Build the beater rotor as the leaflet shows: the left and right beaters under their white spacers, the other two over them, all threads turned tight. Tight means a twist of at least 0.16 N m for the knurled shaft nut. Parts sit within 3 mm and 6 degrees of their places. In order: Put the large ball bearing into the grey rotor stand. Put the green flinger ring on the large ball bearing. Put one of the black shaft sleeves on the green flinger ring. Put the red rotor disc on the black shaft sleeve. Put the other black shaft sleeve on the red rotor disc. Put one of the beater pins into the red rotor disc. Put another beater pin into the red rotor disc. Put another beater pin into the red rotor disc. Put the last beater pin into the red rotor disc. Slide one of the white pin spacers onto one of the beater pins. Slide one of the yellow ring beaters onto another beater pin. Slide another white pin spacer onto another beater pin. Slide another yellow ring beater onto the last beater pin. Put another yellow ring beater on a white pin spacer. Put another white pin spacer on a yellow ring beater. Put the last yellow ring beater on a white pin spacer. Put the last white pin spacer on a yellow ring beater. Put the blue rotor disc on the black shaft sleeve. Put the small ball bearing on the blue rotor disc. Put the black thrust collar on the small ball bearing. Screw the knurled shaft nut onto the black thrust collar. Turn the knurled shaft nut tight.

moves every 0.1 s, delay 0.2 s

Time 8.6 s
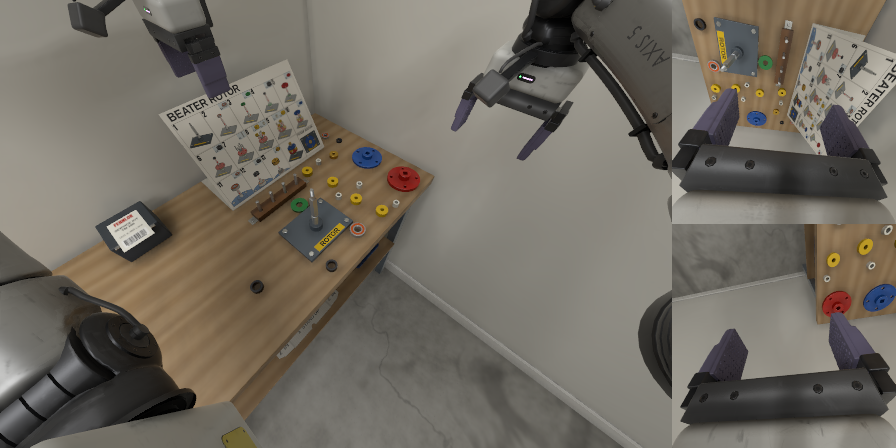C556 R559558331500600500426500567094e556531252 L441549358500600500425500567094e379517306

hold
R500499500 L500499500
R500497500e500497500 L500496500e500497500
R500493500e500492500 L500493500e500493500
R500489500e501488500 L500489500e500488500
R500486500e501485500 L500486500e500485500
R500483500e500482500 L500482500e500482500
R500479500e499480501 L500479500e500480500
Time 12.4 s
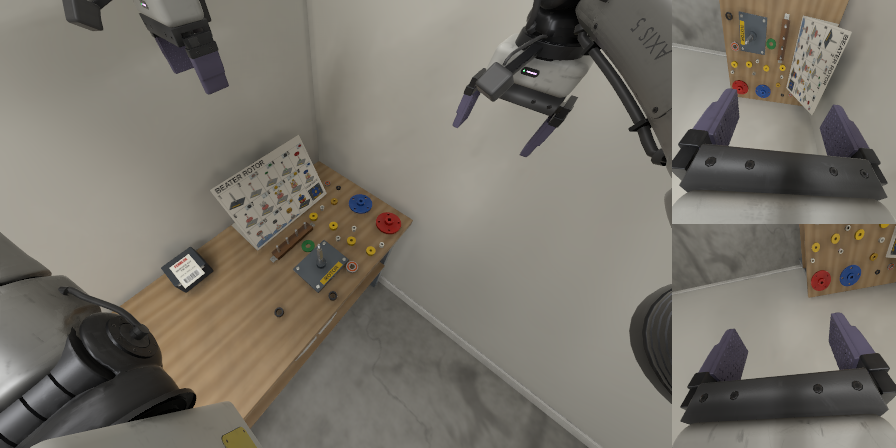C557 R562553328500600500426500567094e557527249 L444544355500600500426500567094e382513304

R500478500e500478500 L500479500e500478500
R500477500e500477500 L500478500e500478500
R500478500e500477500 L500477500e500478500
R500479500e501478500 L500479500e500478500
R500482500e503478499 L500482500e499479501
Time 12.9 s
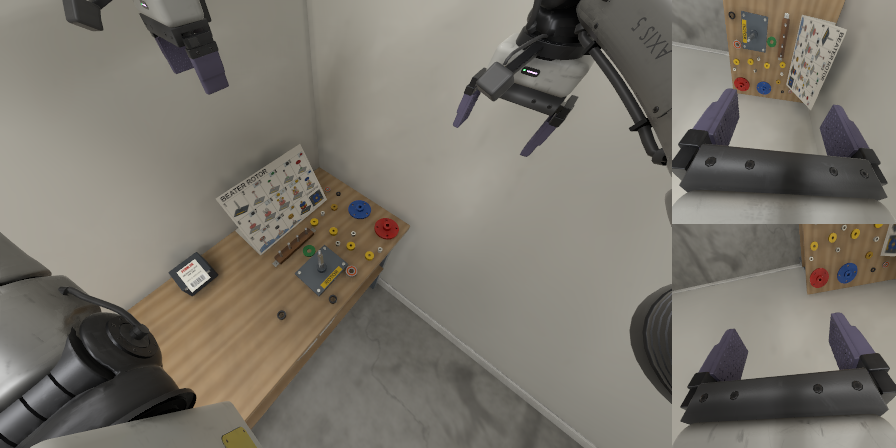C556 R556551331500600500425500567094e551525253 L438542357500600500425500567094e376511306

R500485500e505480498 L500485500e499482501
R500489500e503486499 L500489500e499487501
R500493500e501492500 L500493500e500492500
hold
hold
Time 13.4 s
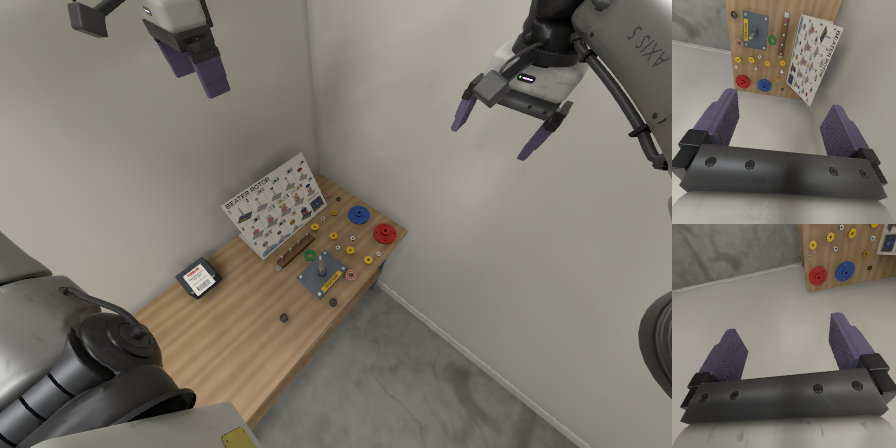C556 R561557332500600500426500567094e558530252 L443548358500600500425500567094e381516306

L500499500
hold
hold
R495498491
R489496481
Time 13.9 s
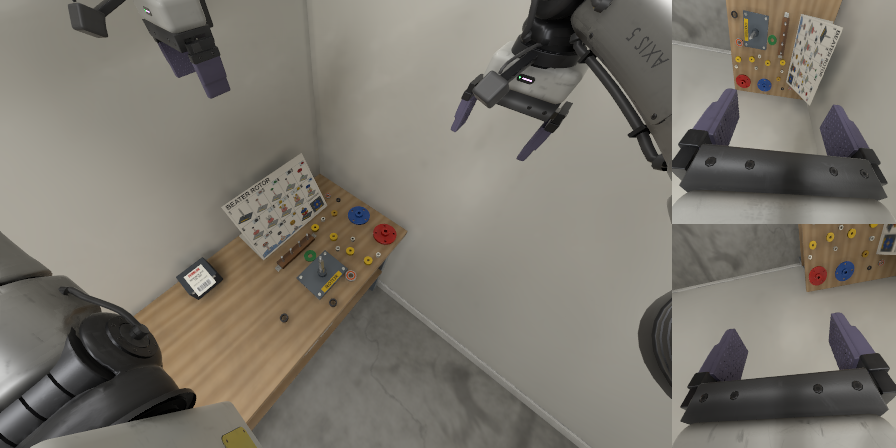C556 R558557324500600500425500566094e555530245 L440548349500600500425500566094e378516297

R483494468
R476494459
R473494451e529472459
R471495449e523474460
R470497447e518476462
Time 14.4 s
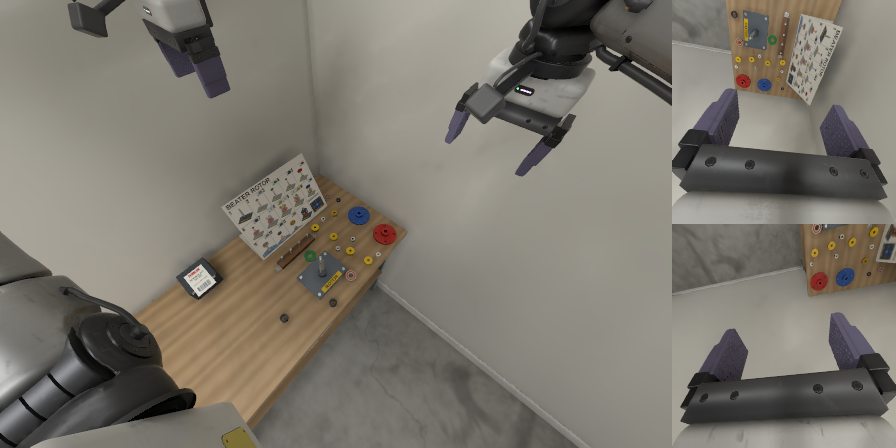C556 R550555310501600500425500566094e570518229 L440548349500600500425500566094e378516297

R470498447e515480465
R470500448e512483468
R471501450e509485471
R476505459e506489478
R484507471e504494486
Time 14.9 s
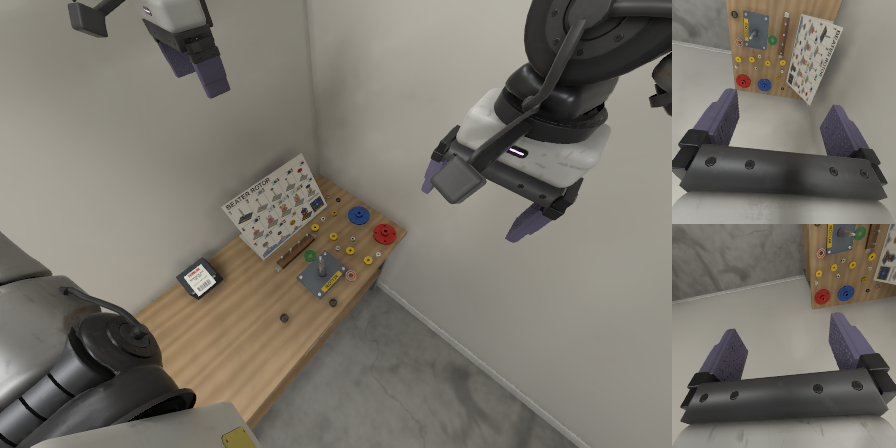C556 R537554286501600501425500566094e577509214 L440548349500600500425500566094e378516297

R491506485
R496502494
R499500499
hold
hold
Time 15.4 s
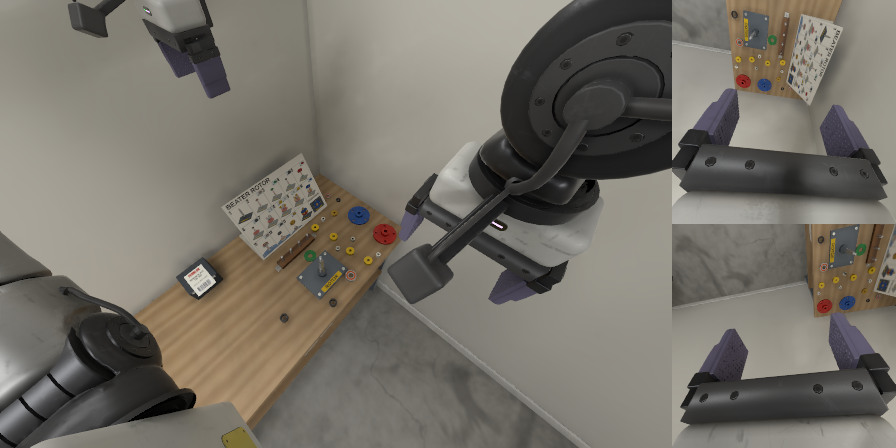C556 R529556273500600500425500566094e579506208 L440548349500600500425500566094e378516297

B504500500
B514500500
B526500500
B538500500
B548500500
B556501500
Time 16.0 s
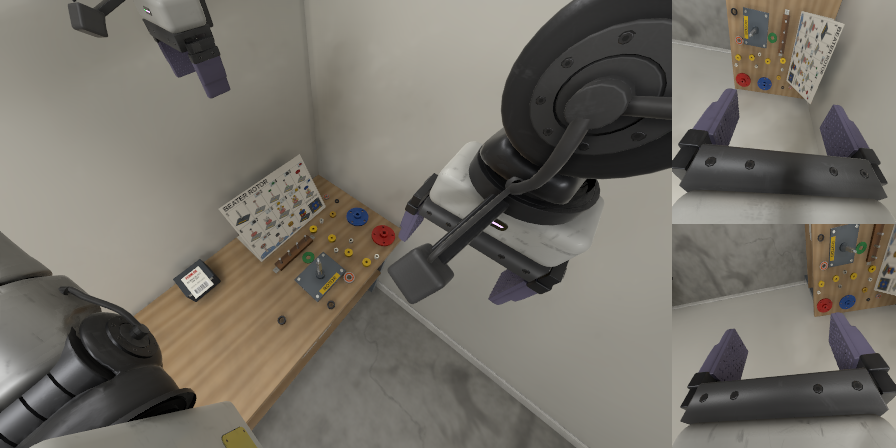C557 R532558277500600500426500567094e580508211 L443549354500600500426500567094e381518303

B562501500
B567500500
B569500500
B569500500
B567500500
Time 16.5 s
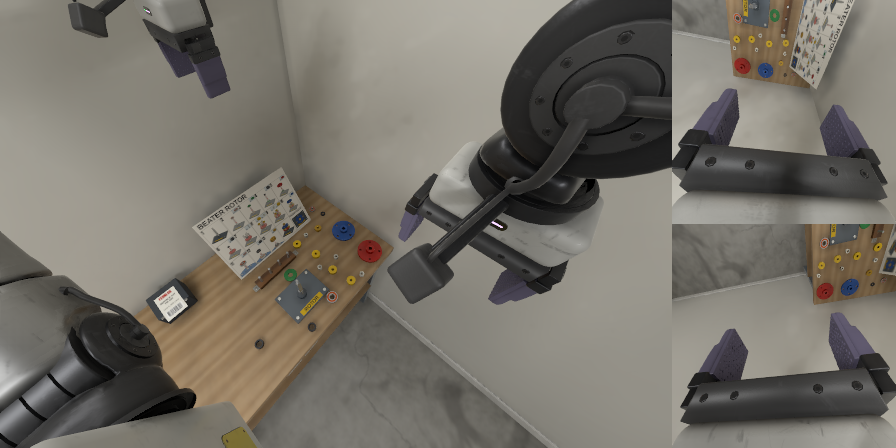C557 R534559277500600500425500566094e583508211 L445550354500600500425500566094e384518302

B563501499
B556501499
B547500500
B538500500
B527500500
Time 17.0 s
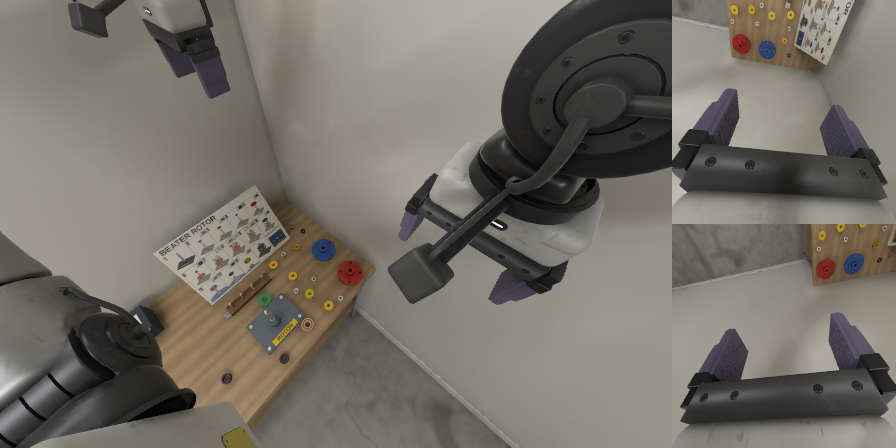C556 R536556282500600500426500567094e586506218 L448547360500600500426500567094e387516311

B516500500
hold
hold
hold
hold
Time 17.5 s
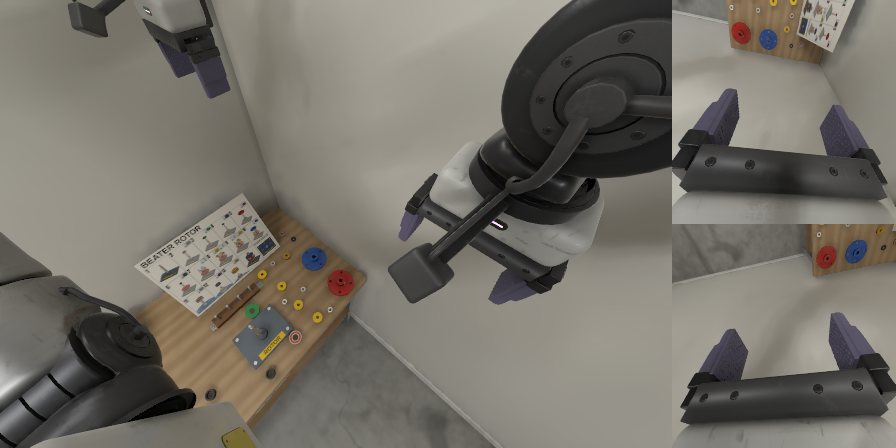C557 R530557276500600500426500567094e579507210 L442548354500600500426500567094e380517302

hold
hold
L499502500
L498507501499500500500
L496515503498500501500
L493525504496500502500
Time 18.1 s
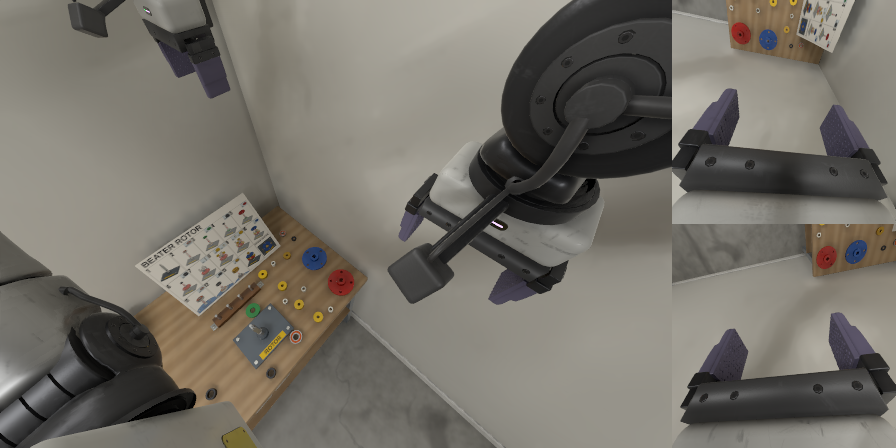C557 R530557276500600500426500567094e579507210 L442549354500600500426500567094e379517303

L491534504495500502500
L489543504494500502500
L488552502492500503500
L487561499491500503500
L486567496490501503500
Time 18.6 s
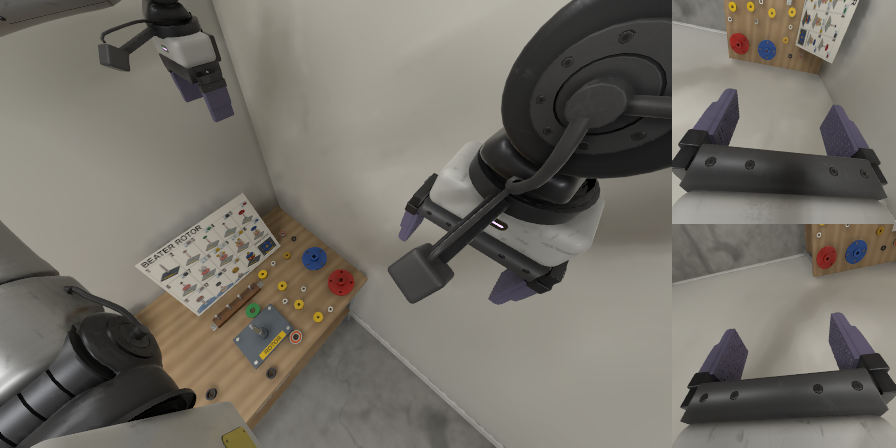C557 R530557276500600500426500567094e579507210 L437565356497600492426503567094e376527308

L486573491489502503500
L486578486488502503500
L487581480487501503500e492546510
L488583475486501503500e493552509
L490583471486501503500e496556508
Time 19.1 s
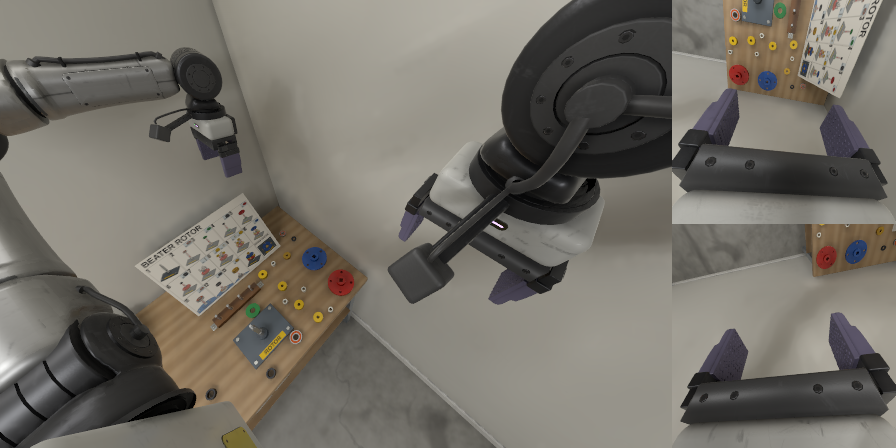C557 R530557276500600500426500567094e579507210 L430602351491596472427513567094e371548314

L493582469486500504500e498559506
L496580467486500505500e501561504
L500578464486501505500e508561504
L505575461487502506500e513560503
L509573458488504507500e519559503
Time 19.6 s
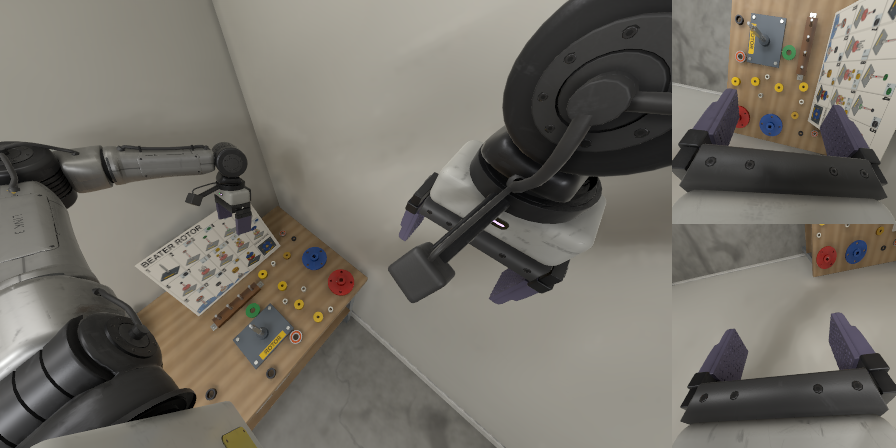C557 R530557276500600500426500567094e579506210 L426640337485586451426523563094e371572316

L513569455488507508500e524558502
L517564453489510508500e530555502
L519559451491512508500e535552501
L520553451493514508500e539547501
L521547452494516508500e543543501
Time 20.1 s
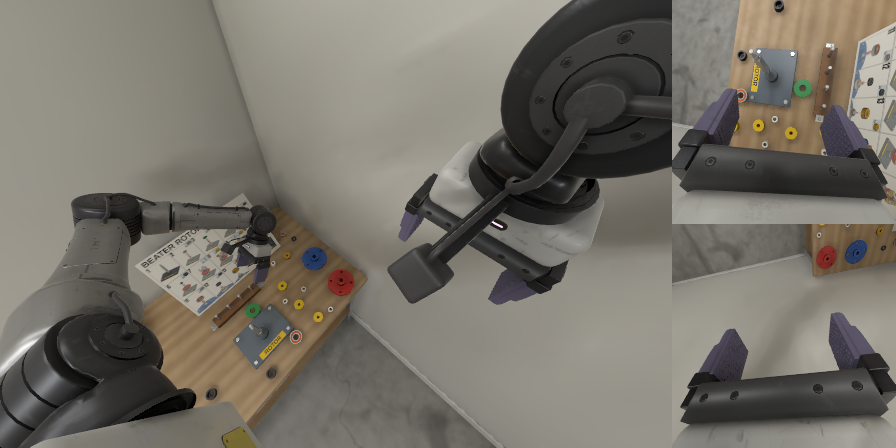C557 R530557276500600500426500567094e579506210 L433681313467569435430528565094e385608318

L521542455496519507500e546539500
L519536459498520506500e547534499
L517531464500521506500e548529498
L516527470502522505500e549524497
L516523476504522505500e549520497
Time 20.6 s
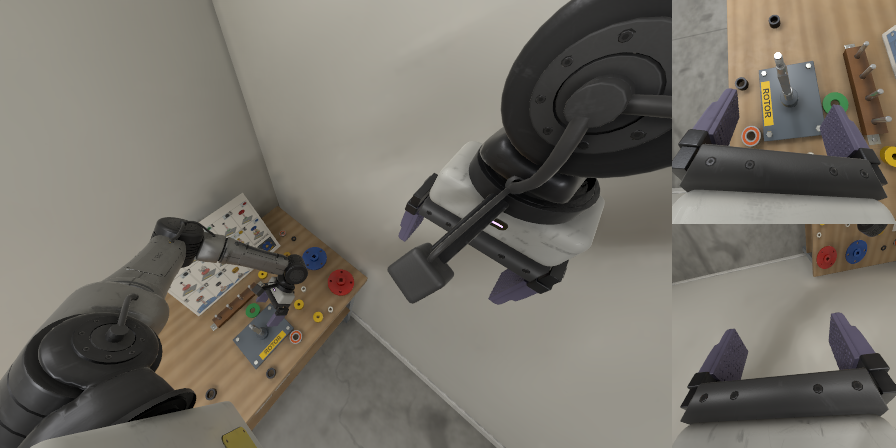C557 R530557276500600500426500567094e579507210 L443703289439558445450526583094e409627317

L515520482505521504500e547516496
L513517488505521503500e545512496
L512513493506520502500e542508495
L512511496507519501500e539506495
L512509499507517501500e535504495
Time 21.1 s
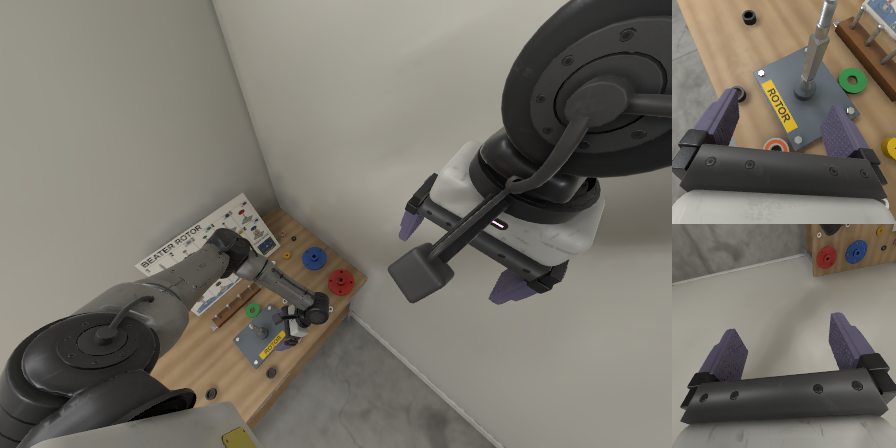C557 R530557276500600500426500567094e579506210 L450714279420555477484517597094e433635315

L511508502506515501500e532503495
L511506504506513500500e527501495
L509504504506512500500e523500496
L508503504505510500500e518500496
L506502503503507500500e513500497
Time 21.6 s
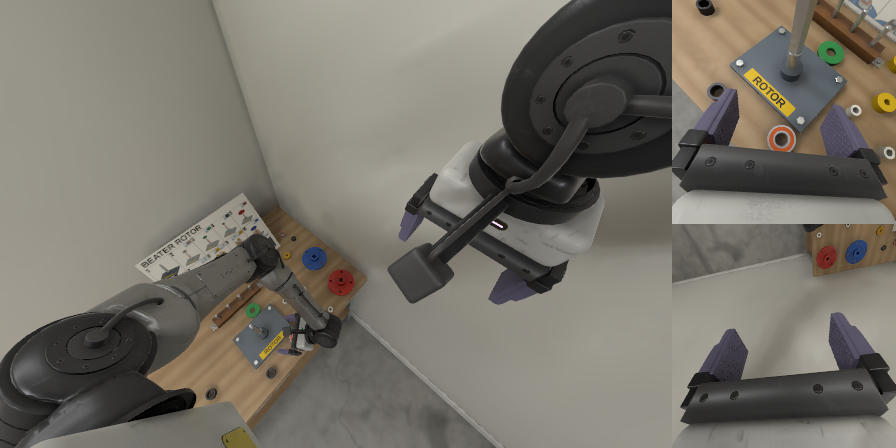C557 R530557276500600500426500567094e579506210 L456718280417555507511505599094e449636312

L504501503502504499500e508499499
L502501501501502499500
hold
hold
hold
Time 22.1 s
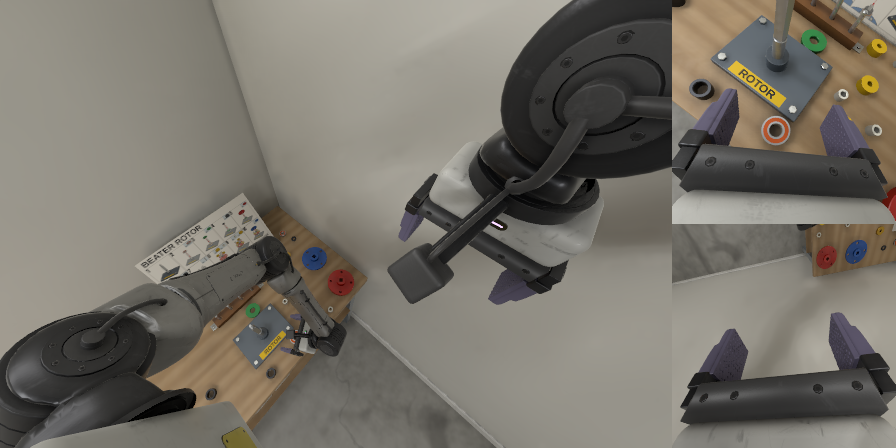C557 R530557276500600500426500567094e579507210 L458719281418555517520500598094e452636311

L500508500500500500467
L501517500
L501528499
L502534500
L501531500
